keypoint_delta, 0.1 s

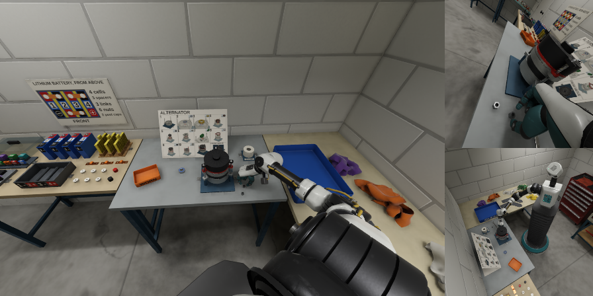R 115 705 509, -1 100 1, -95 -1 30, 12, tips 14 28 124, 15 66 125, 7 43 72, -10 40 65, -22 39 58. Base. Head -37 41. Camera 733, 0 66 75, 100 0 0

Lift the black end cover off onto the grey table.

R500462501490499503512500496t501507499i500494499m499500500r500500500l501500500 B500500500
